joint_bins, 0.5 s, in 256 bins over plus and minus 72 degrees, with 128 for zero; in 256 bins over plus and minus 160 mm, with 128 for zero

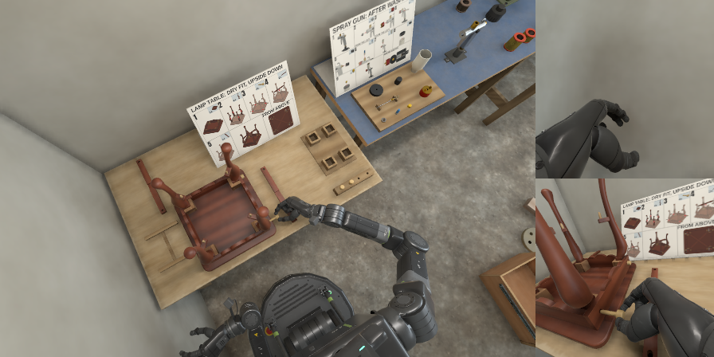R joints 28 42 -35 113 49 -41 58, 495 -88 47, 5 76 -65, 100 -1 7, 4, tips 15 33 124, 16 59 125, 7 45 63, -10 43 56, -22 42 50. L joints -12 2 -12 129 -97 -103 114, 264 394 83, 38 82 -43, 58 -57 -58, 54, tips 15 -12 125, 24 -81 126, 6 -82 126, -10 -40 66, -21 -39 60. Torso joints 216. Base. Camera 327 57 1181, 27 -15 -95, -49 -87 0

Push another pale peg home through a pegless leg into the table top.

128 125 127 128 125 126 130 0 128 128 128 128 128 128 128 128 128 128 128 128 128 128 128 128 128 128 128 128 128 128 145 128 128 128 128 128 128 128 128 128 128 128 128 128 128 128 128 128 128 128
